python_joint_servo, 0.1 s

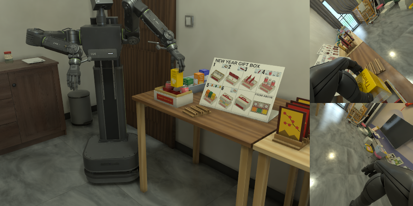R joints 101 35 -108 107 57 -67 83, 555 -90 925, 0 0 -100, 100 0 0, 81, tips 13 -10 103, 18 89 104, 3 90 105, -11 90 102, -24 88 86. L joints 139 -1 135 112 100 21 99, 475 473 978, 0 0 -100, -78 -62 0, 47, tips 13 -8 104, 20 -68 105, 5 -68 105, -9 -35 47, -18 -34 43. Torso joints 669. Base. Camera 2113 290 1386, -94 3 -35, 4 100 -2
right.servo_j([1.761, 0.603, -1.886, 1.876, 0.997, -1.178, 1.454])
right.gripper.move(0.081)
right.move_thumb(0.013, -0.010, 0.103)
right.move_index(0.018, 0.089, 0.104)
right.move_middle(0.003, 0.090, 0.105)
right.move_ring(-0.011, 0.090, 0.102)
right.move_little(-0.024, 0.088, 0.086)
left.servo_j([2.422, -0.026, 2.363, 1.959, 1.750, 0.373, 1.728])
left.gripper.move(0.047)
left.move_thumb(0.013, -0.008, 0.104)
left.move_index(0.020, -0.068, 0.105)
left.move_middle(0.005, -0.068, 0.105)
left.move_ring(-0.009, -0.035, 0.047)
left.move_little(-0.018, -0.034, 0.043)
torso.move(0.669)
base.move(0.000, 0.000, 0.000)

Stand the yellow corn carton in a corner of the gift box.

right.servo_j([1.761, 0.603, -1.886, 1.875, 0.997, -1.178, 1.453])
left.servo_j([2.385, -0.017, 2.360, 1.962, 1.846, 0.403, 1.626])
left.gripper.move(0.032)
left.move_thumb(0.013, -0.019, 0.104)
left.move_index(0.020, -0.063, 0.105)
left.move_middle(0.005, -0.062, 0.104)
